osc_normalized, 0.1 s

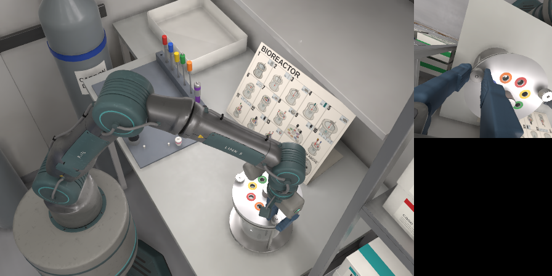R 272 -532 205, -1 0 -100, 34 94 0, 24. Base. Camera -247 -668 1223, 50 34 -80, 56 -83 0

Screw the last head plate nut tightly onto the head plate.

[0.012, -0.011, -0.001, -0.002, 0.003, -0.336, 0.69, 0.000, 0.000, 0.000]
